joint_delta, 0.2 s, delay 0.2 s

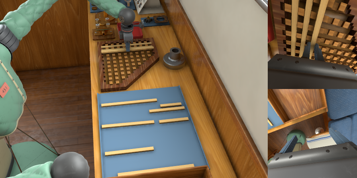R joints 7 105 7 111 109 -97 22, 568 -609 1074, 0 0 -100, 0 -100 0, 110. L joints 113 65 -114 112 98 -84 51, 702 399 890, 0 0 -100, 12 -99 0, 15. Torso joints 510. Base. Camera 706 -942 1871, 2 71 -70, 100 -2 0

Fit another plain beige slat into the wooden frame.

L497499500499498502500485 B500500500
